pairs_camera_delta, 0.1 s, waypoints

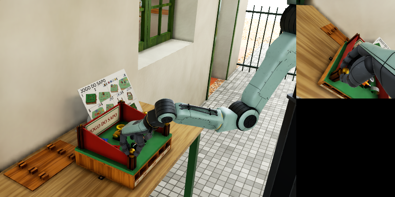R -65 214 1151, -4 86 50, -86 -29 42, 15, tips 18 38 148, 31 72 150, 7 74 150, -14 51 67. Base. Camera 857, 4 -91 -42

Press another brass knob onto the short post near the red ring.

position x=+0 y=+0 z=+0 rotation rx=-0.5 ry=-0.1 rz=-0.2 grip=+15 thumb thumb_x=+1 thumb_y=-8 thumb_z=+0 index index_x=+0 index_y=+11 index_z=+0 middle middle_x=+0 middle_y=+8 middle_z=+0 ring ring_x=+0 ring_y=-3 ring_z=+6 | base forward=+0 left=+0 turn_left=+0.0
